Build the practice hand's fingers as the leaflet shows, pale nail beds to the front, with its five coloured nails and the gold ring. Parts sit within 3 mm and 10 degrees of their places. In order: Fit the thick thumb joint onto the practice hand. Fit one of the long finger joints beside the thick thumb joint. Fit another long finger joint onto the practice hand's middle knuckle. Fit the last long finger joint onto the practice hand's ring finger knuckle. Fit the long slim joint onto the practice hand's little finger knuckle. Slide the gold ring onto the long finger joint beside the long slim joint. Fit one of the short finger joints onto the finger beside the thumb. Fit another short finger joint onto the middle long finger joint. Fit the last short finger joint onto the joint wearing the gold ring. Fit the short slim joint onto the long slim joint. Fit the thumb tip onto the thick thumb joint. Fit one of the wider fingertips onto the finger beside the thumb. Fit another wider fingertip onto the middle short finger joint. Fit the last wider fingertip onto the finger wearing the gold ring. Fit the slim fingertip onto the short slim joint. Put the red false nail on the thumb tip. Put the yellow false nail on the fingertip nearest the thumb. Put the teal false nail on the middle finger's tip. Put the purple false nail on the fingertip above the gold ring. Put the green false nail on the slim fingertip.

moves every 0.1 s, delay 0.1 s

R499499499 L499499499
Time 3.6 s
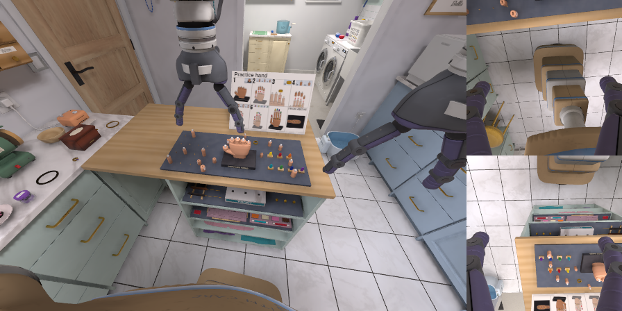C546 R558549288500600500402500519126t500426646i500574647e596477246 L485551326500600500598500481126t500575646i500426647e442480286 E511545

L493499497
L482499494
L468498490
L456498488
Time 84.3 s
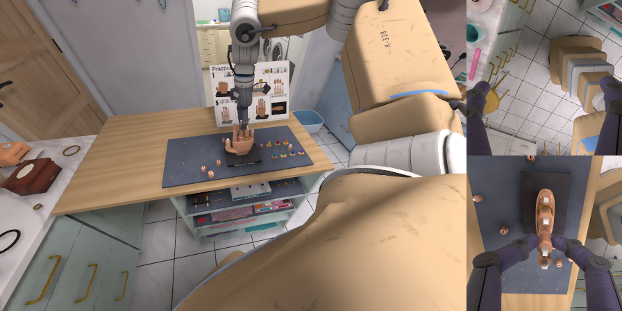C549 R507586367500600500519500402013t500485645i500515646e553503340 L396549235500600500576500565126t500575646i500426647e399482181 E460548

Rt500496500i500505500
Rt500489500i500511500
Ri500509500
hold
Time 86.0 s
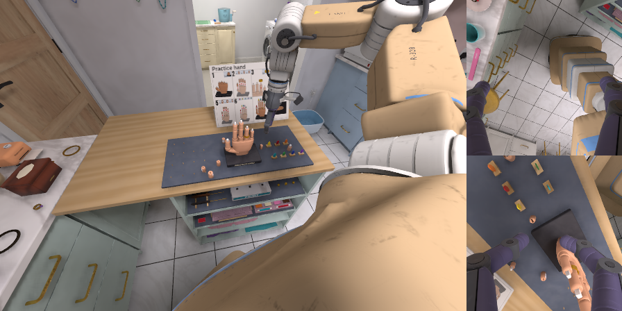C549 R538595372500600499450499414036t500474646i500526646e578514340 L396549235500600500576500565126t500575646i500426647e399482180 E460548

R541519506501533500500
R542522506501533499500
R542525506500532499500
R540528505500531499500
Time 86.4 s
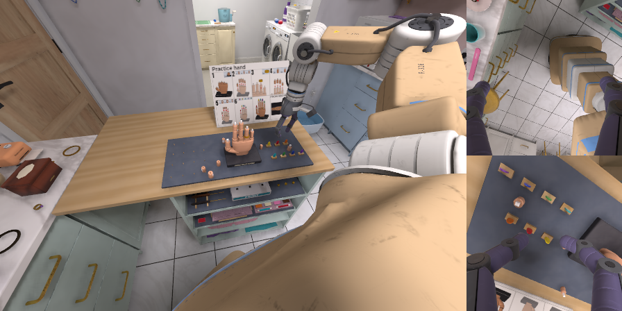C549 R555605376500600499416499446036t500474646i500526646e589523337 L396549235500600500576500565126t500575646i500426647e398482181 E460548

R531527504501525500500
R520525502501517499500e508519498
R510515500501509499500
hold
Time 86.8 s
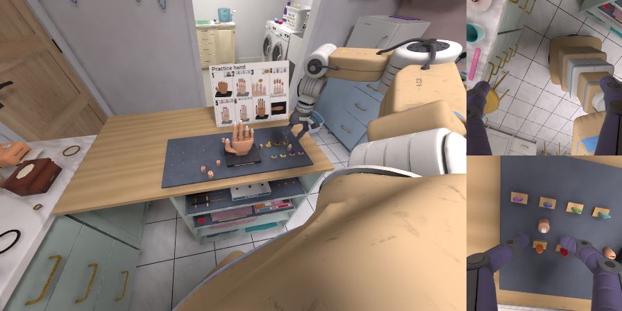C549 R564615377500600499404500471036t500474646i500526646e593530336 L396549235500600500576500565126t500575646i500426647e398482180 E460548

R500498499
hold
R499499499t500506500i500496501
R499507498
R498517497500501500500t500506499i500496500
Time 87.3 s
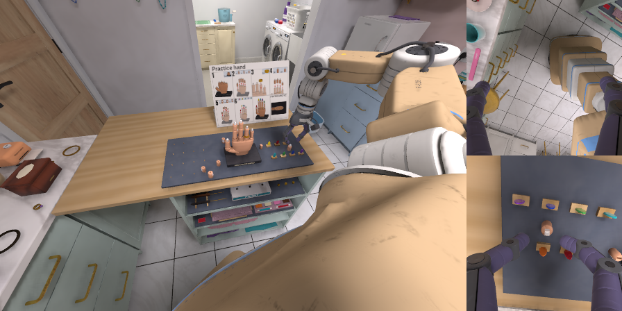C549 R564615378500600500404500471031t500477646i500525647e593531336 L396549235500600500576500565126t500575646i500426647e399481181 E460548

R499521498t500506500i500494500e497510504
R499519498t500505500i500494500
R500513498t500505500i500495500
R500508499t500505500i500494500
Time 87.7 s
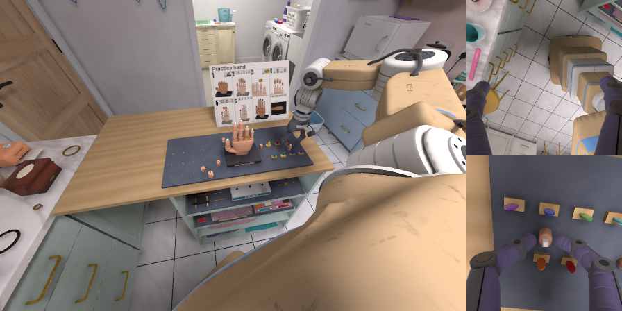C549 R564624377500600499404500472018t500484646i500518647e592534337 L396549235500600500576500565126t500575646i500426647e399482180 E460548

R500503499t500505500i500494500
Rt500502499i500496498
Rt500506497i500489495
R500498499t500511494i500483492
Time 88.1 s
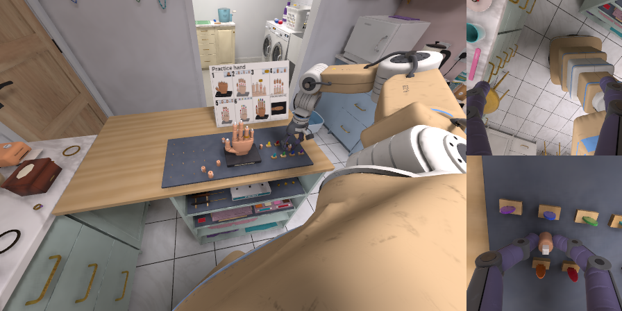C549 R564626377500600500404500472014t500486646i500516647e592534337 L396549235500600500576500565126t500575646i500426647e399482181 E460548

R500494499t500513494i500481492
R499489498
R497482497500497500500
R493475497500492500500
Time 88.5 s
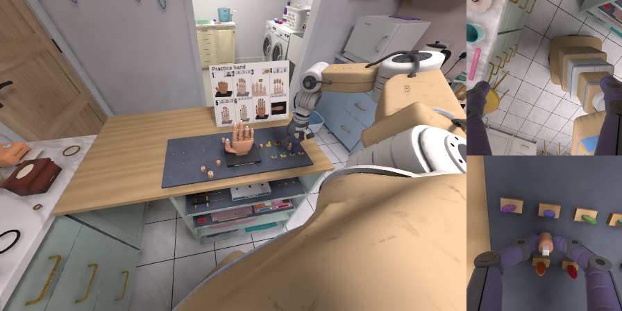C549 R564624377500600500404500472011t500487645i500515646e592534336 L396549235500600500576500565126t500575646i500426647e399482180 E460548

R483468496500483500500
R472463494500475500500
R467463492500470500500
R465465492499468500500
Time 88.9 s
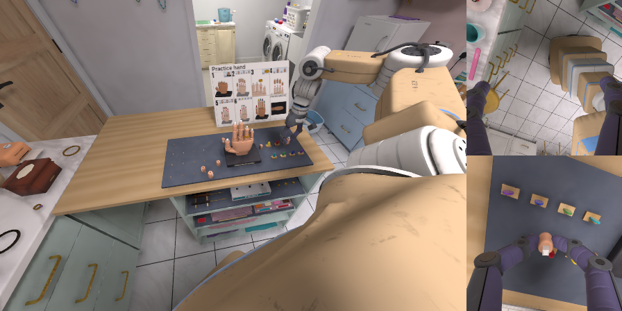C549 R555611376500600501416500447011t500487645i500515646e589529338 L396549235500600500576500565126t500575646i500426647e398482181 E460548

R465468492499469500500
R465469493499469500500
R464471492500468500500
R463472492500468500500e470471503
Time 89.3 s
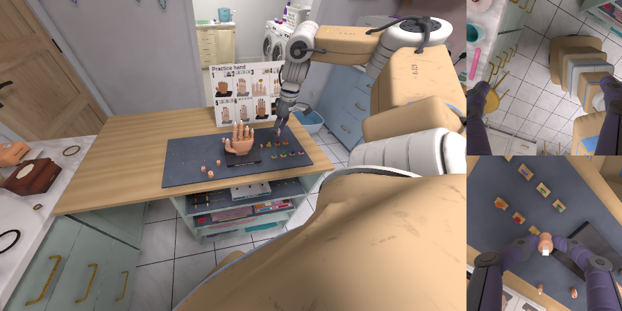C549 R541598373500600500447500415011t500487645i500515646e580518341 L396549235500600500576500565126t500575646i500426647e399482181 E460548

R462472492500468500500e467468501
R461472492499469500500e465471500
R459474491499470501500e464477500
R458477491500472501500
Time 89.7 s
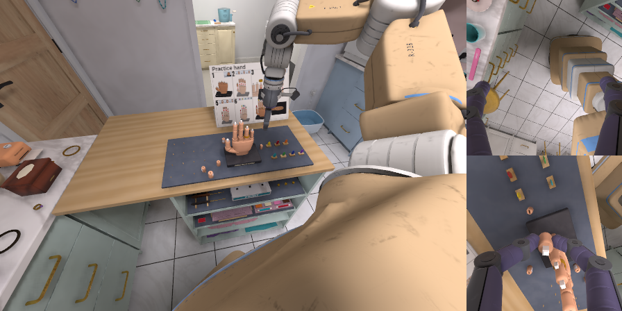C549 R525587370501600500491500400011t500487645i500515646e566506340 L396550235500600500576500565126t500575646i500426647e399482181 E460548

R466484493500479501500
R475492494500486500500
R487497496
R495499498500498501500
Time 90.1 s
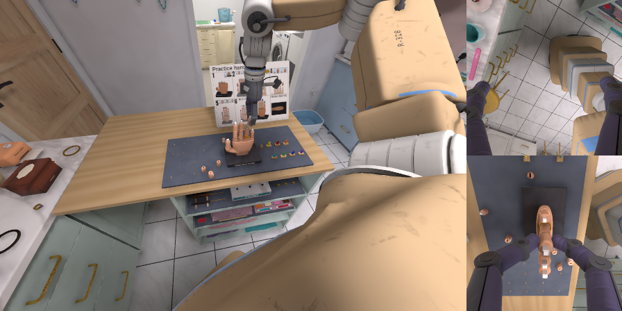C549 R512582368501600500518500402011t500487645i500515646e557503340 L396550235500600500576500565126t500575646i500426647e399482181 E460548

hold
R502499499
hold
R501501499
